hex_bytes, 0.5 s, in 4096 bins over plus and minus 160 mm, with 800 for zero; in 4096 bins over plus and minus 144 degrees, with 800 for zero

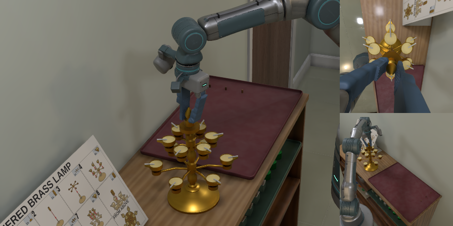R -7 822 1361, -8 100 6, -73 -9 68, 21. Base. Camera 1961, -3 51 86, 100 6 0

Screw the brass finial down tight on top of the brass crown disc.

7E68028028027F688B9FB800800800
